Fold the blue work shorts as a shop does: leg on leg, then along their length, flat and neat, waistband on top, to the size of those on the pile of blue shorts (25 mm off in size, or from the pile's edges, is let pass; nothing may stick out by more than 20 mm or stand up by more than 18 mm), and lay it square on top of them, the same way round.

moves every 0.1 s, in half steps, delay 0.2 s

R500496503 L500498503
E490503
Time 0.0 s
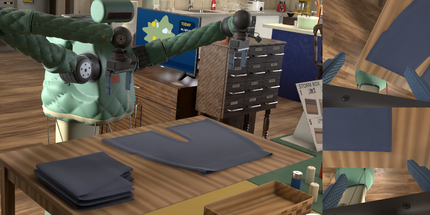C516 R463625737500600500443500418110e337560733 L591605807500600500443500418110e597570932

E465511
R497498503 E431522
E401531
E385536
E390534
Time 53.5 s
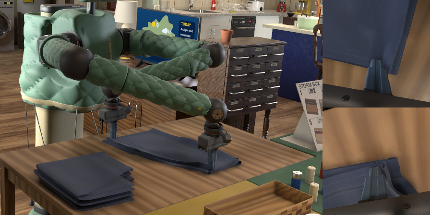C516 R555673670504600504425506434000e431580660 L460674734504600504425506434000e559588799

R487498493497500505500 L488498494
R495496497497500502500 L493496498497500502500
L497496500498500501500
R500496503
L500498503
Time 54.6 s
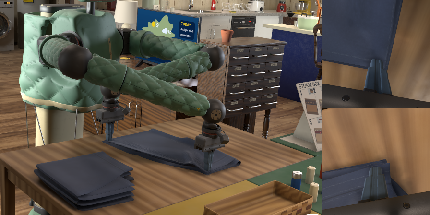C516 R552674667500600500425500434000e431580660 L456675730500600500425500434000e558591798

R497504502 L497504500
hold
hold
hold
hold
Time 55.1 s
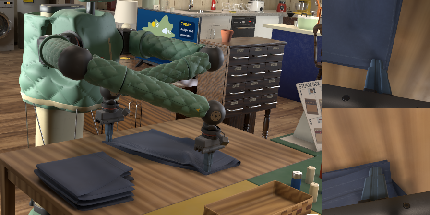C516 R552675667500600500425500434000e431581660 L456676730500600501425501434000e558592797

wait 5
R498494504 L500492503
R497484505 L500482503
R497470505e511508501 L502472503e504486505
R495460507500500500525e508486504 L502462503500500500525
R495458507e505484503 L501456504
R496456508500500500540e505488503 L501458504500500500540
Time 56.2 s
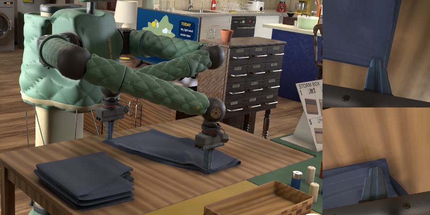C516 R551672667500600500425500434000e430580660 L457672730500600501425500434000e558590798

R498464507500500500540 L502466503500500500540
R498476504500500500525 L502476503500500500531
R500484503 L501484502
hold
hold
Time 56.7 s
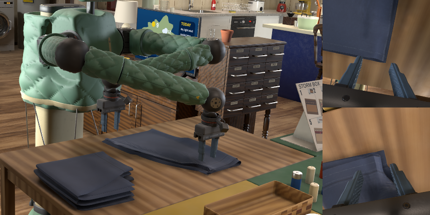C516 R550663668500600500425500434050e428575660 L457663730500600501425500434050e559584799

hold
R501496504498496501500 L505494506500496500500
R503494508498490501497 L513490510500492500500
R509492511500486500500 L521486514500486500500
R513490513500482500500 L527484515500482500503
R514490514500476500500 L534482517499476498500
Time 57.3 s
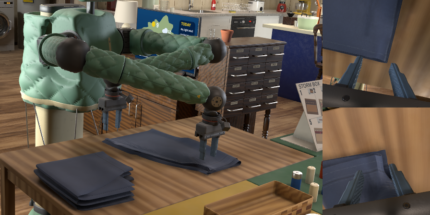C516 R552663669500600500429500430047e429574660 L460662732500600501429501430050e561583801

R516488518500472500495 L540478519499472498500
R520488520500468500500 L547476521500468500500
R524488521500464500496e538510513 L553474522500464500504
R527488525500460500500e540506515 L557476521500462500500
R527488525499460498497e537506514 L559478520500462500500
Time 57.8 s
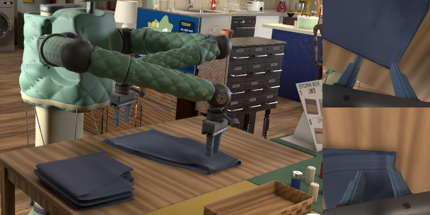C516 R556661672500600500448500415038e432575661 L470657736500600501447501415057e566580809

R524490524499462498500 L560482519500462500500
R524492524500462500497 L558484518500462500504
R526494523500462500500 L557488514500464500500
R527496525500460500496 L561490513500462500500
R525498526500462500500 L561490513500462500500
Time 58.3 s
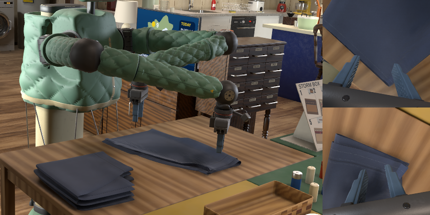C516 R563659678500600500482500402032e439575664 L486653740500600500480500402061e575577824

R525496526500464500497e542514518 L561490513499462498504e520496548
R527496525500464500500e543512519 L561490510499462498500e517496545
R528498526499462498497e544514521 L563490509500462500500e517498545
R528500526499462498500 L565490508500462500500e516504543
R528502526500464500497 L565492505500462500504
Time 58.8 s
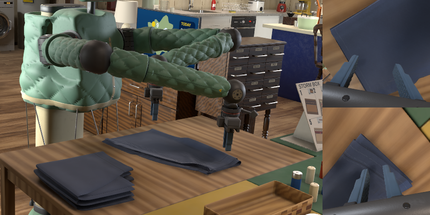C516 R571659684500600500516500401022e446576667 L502651743500600500515500401065e581575837

R528502526500464500500 L564494503500464500500
R525504526500464500497 L564494503502464499500
R524502524500468500500 L558494503500466497500
R522500521499470498500 L552494502499470498503
R518502519499476498500 L544496501500474500500
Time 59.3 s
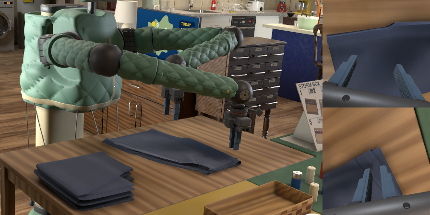C516 R578661691500600501548501413016e454579671 L520650743500600501548501412069e584574848

R515502516500480500500e533514520 L536496500500480500500
R511502511500484500500 L527498499500486500500
R507500509500490500497 L518498501499488498500
R503500508500494500500 L508498501
hold
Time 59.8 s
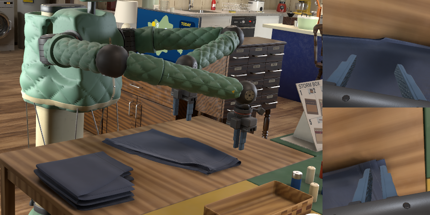C516 R583662694500600500565500424016e459580674 L530649743500600501564501424072e586574854

hold
R498496501
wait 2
R497500502
R497504502
R496510501
R494512502
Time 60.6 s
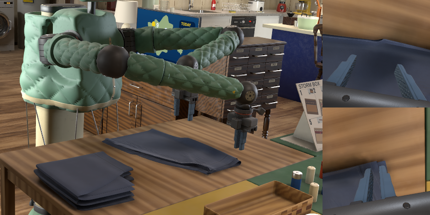C516 R583662695500600500566500425013e460580675 L531649743501600500566500425072e586574854

R494516502
R494520502
R494524502
R497524502
R497524502e521522511
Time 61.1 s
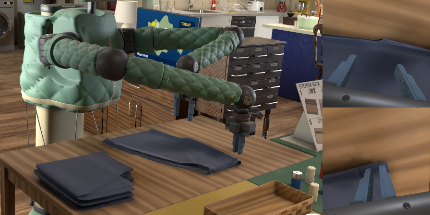C516 R582668695500600500566500425013e459584674 L531649743501600500566500425072e586574854

R500522503
R500516503
R500516503
R498510501
R498506501
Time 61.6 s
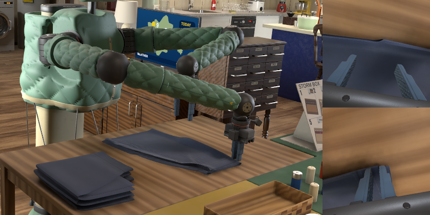C516 R582674695500600500566500425013e460586674 L531649743501600500566500425072e586574854

R498504501
hold
hold
hold
hold
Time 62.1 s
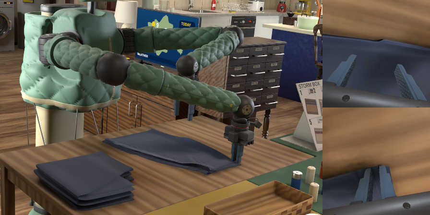C516 R582675695500600500566500425013e460587674 L531649743501600500566500425072e586574854

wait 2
R498492501500500500503
R497482502500500500506
R497468502
R494456502499500498503
R494452502e507484505
R494456502
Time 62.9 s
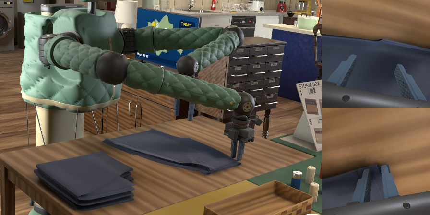C516 R582671695500600500566500425022e460586674 L531650743500600500566500425072e586574854

R496462501
R497472500
R498484501
hold
hold
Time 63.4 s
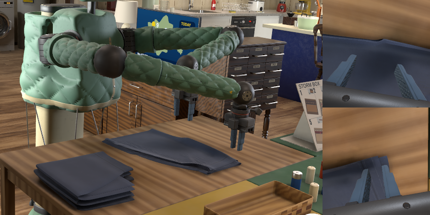C516 R581662695500600500566500425022e458580673 L531649743501600500566500425072e586574854

R491494495
R482492486500500500503 L500500500
R472490481 L500502500
R464488477500500500507 L500504500
R452486469e475500484 L500504500
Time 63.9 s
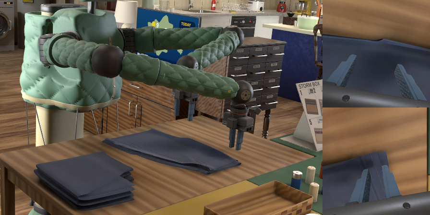C516 R578661693500600500566500425025e456580672 L531650743501600500566500425072e586574854

R446486466500500500504e465494482 L500506500
R436484464 L502506499
R427484466500500500505 L502508499
R424488468 L502508499
R422492472498500501504 L502508499
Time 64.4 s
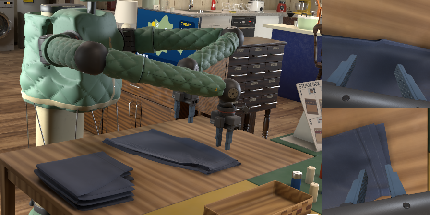C516 R562658683501600500566500425038e438577664 L532652742501600500566500425072e586576853

R419494477e440502479 L503508500
R414496481501500502505e436500479 L503510500
R410496486 L503510500
R407496492500500500504 L502510499
R409496498 L502510499
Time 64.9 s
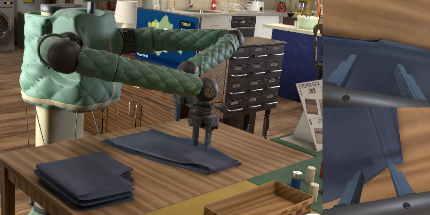C516 R540657676500600500566500425047e417576657 L532655741501600500566500425072e586578853

R411496506500500500505e433504489 L502508499
R419496520 L502508499e499508493
R423498532500500503504 L503510500
R431500542 L503508500
R436504548501500502505 L502510499
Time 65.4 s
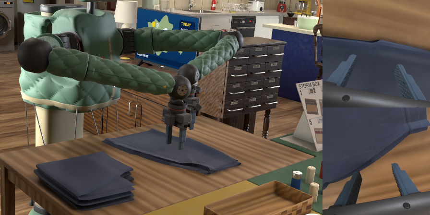C516 R519657678501600500566499425060e399576654 L533658740501600500566500425072e586579852

R437506552e462510497 L502508499
R436510555500500500503e469508499 L502508499
R442510556e477506500 L502508499
R454512554 L500506500
R463512547 L501504502
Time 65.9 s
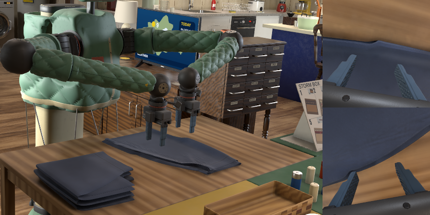C516 R500660692500600500566499425068e383578653 L533662739501600500566500425072e586581851

R469510542501500502504 L501504502
R477506536 L500502500
R484502528 L500502500
R492500516
hold
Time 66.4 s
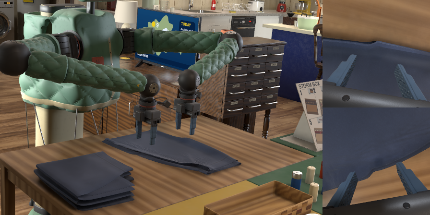C516 R493663702500600500566500425072e381579653 L534663739501600500566500425072e586582851

R500496503
hold
hold
R500500503 L500500503
R500506503 L500504503
R500510503 L500510503
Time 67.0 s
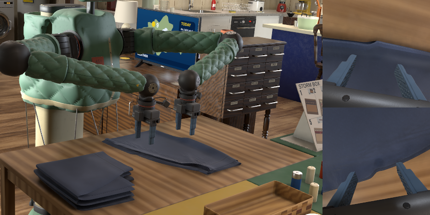C516 R493663703500600500566500425072e380580653 L534663739501600500566500425072e586582851

R500514503 L500516503
R501520504 L500520503
R501524504 L500522503
R501524504e520508500 L501524504
R501522504 L501524504
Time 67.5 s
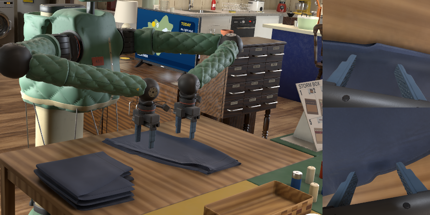C516 R493668703500600500566500425072e381581652 L534668739501600500566500425072e586584850

R501520504 L500520503
R501518504 L500518503
R500512503 L500512503
R500506503 L500508503
R500502503
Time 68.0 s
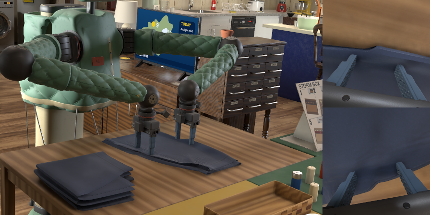C516 R493674703500600500566500425072e384584652 L534675739501600500566500425072e586588850

hold
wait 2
R500498503 L500500503
R500500503
L500500503
hold
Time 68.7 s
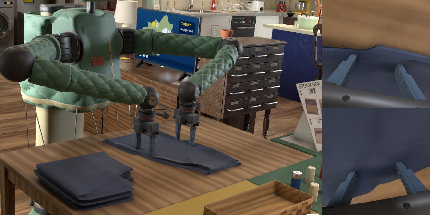C516 R493675703500600500566500425072e384584652 L534675739501600500566500425072e586589850

hold
R500500503 L500500503
R500502503 L500502503
hold
hold
R500502503
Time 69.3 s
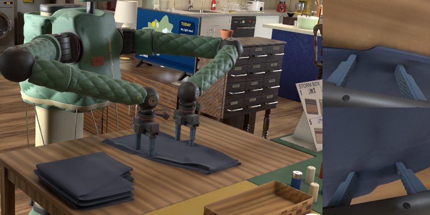C516 R493676703500600500566500425072e384584652 L534676739501600500566500425072e586589850

R500504503
hold
hold
R500504503500500500495 L498502501500500500495
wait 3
R500502503500500500497
hold
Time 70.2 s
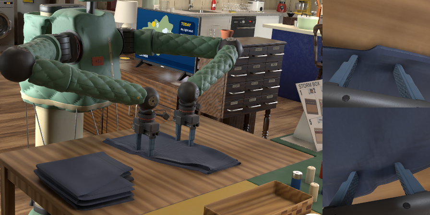C516 R493676703500600500566500425068e384584652 L534676739501600500566500425067e586589850

R498504501500500500496 L500502503500500500495
hold
hold
hold
R500502503500500500495 L500502503500500500495
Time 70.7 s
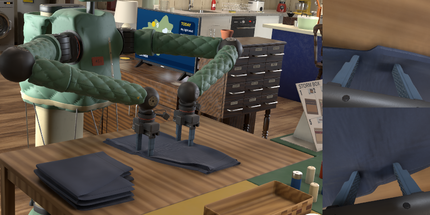C516 R493676703500600500566500425062e384584652 L534676739501600500566500425062e586589850

hold
L500502503500500500497
hold
R498502501498500501495 L500502503500500500496
hold
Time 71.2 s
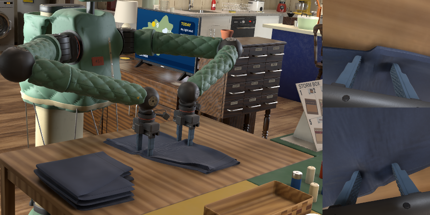C516 R494676703500600500566500425057e384584652 L534676739501600500566500425055e586589850

R498502504500500500500
hold
R498502501500500500495 L498502504500500500495
hold
R500502503500500500497
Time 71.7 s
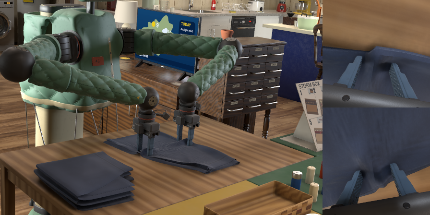C516 R494676703500600500566500425048e384584652 L534676739500600500566500425047e586589850

hold
hold
R497502502
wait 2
R500502503498500501503
R500502503498500501495 L500502503500500500495
hold
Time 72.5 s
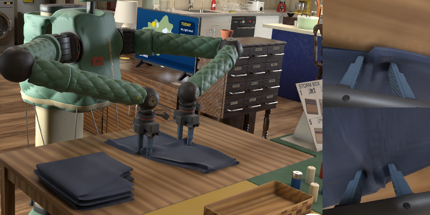C516 R494676703500600500566500425045e384584652 L534676739500600500566500425047e586589850

R497502502500500500495
R497502502500500500496 L500502503501500502497
hold
L498502504500500500500
hold
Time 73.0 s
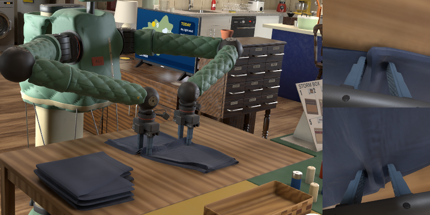C516 R493676703500600500566500425043e384584652 L534676739500600500566500425040e586589850

hold
R498502501500500500495 L500502503500500500495
hold
R500502503500500500497
hold
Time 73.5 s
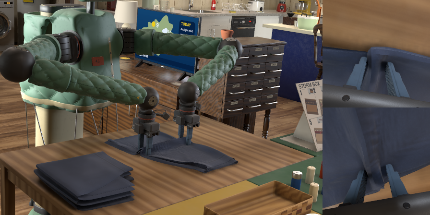C516 R493676703500600500566500425036e384584652 L534676739500600500566500425035e586589850

R498502501500500500495 L500502503500500500495
hold
L498500504500500500497
hold
R498502504498500501495 L500502503500500500495
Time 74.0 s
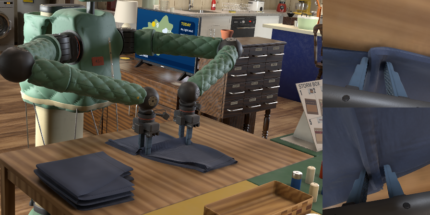C516 R494676703500600500566500425029e384585652 L534676739500600500566500425030e586589850

hold
R500502503500500500497
hold
hold
R497502502500500500495 L498500504500500500495
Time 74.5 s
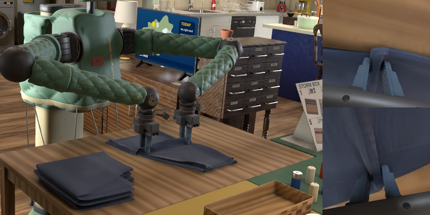C516 R494676703500600500566500425022e384584652 L534676739500600500566500425024e586589850

hold
L500502503502500499497
R498502504500500503500
hold
hold
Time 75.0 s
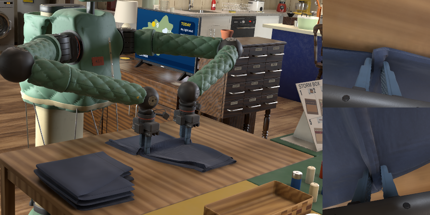C516 R494675703501600500566499425018e384584652 L534675739501600500566500425018e586589850

hold
R497502502500500500495 L500502503501500502495
hold
L500502503500500500495
R500502503501500502496
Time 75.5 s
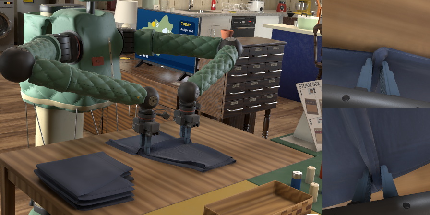C516 R494675703500600500566500425017e384584652 L534675739500600500566500425015e586589850

L500502503500500500497
R497504502501500502496
L500502503500500500497
R497504502498500501500
L500502503500500500497
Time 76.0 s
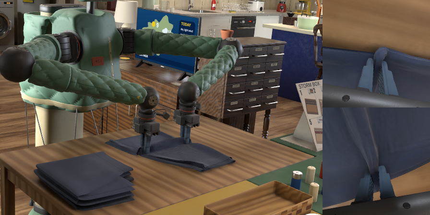C516 R494675703500600500566500425012e384585652 L534675739500600500566500425011e586589850

R497502502500500500497
hold
R497504502500500503497
R497504502500500503500
hold
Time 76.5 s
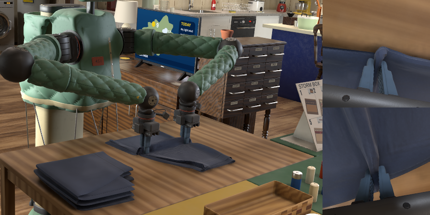C516 R494675703501600500566499425010e384585652 L534675739500600500566500425010e586589850

hold
R497496502 L500498503
R497490502e507492499 L500490503
R497482502 L500480503
R500472503 L500474503500500500497
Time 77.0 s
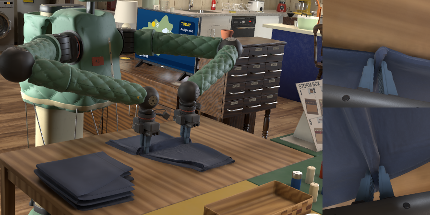C516 R494675703500600500566500425010e384584652 L534675739500600500566500425010e586589850

R500462503 L498466504
R500458503 L500458503
R498452504 L500452503e498478497
R500448503 L500448503e496474495
R498442501 L500442503
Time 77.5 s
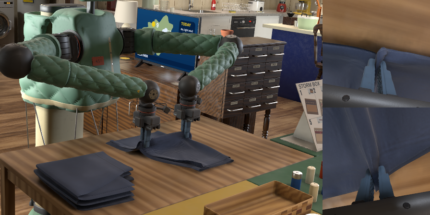C516 R493668703500600500566500425010e382581652 L534668739500600500566500425007e586585851

R498438501e500478503 L500438503
R500434503e500474503 L500434503
R500434503 L500434503
R500434503 L501434502
R498436501 L501436502
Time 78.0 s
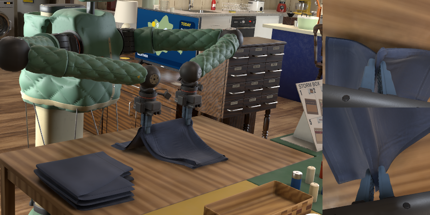C516 R493653703500600500566500425010e380575653 L534653739500600500566500425007e586577852

R500436500 L500436503
R501434502e502474503 L500434503
R500434503 L500434503
R500432503 L500434503e493468498
R500436503 L500436503
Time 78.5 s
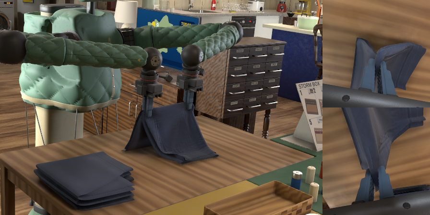C516 R494635703500600500566500425010e378568655 L534635739500600500566500425007e585567854

R500434503 L500434500
R500434503 L501436502
R501432502e505478503 L500436503
R500440503e507476505 L500438503
R498446504 L498444504
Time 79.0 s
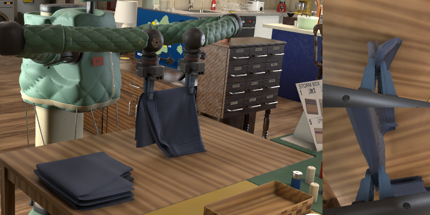C516 R494619703500600500566500425010e377564655 L534620739500600501566500425007e583560855

R500450503 L500452503
R501456502 L500456503
R500464503 L500462503
R498470504 L500470503
R500474503 L500476503
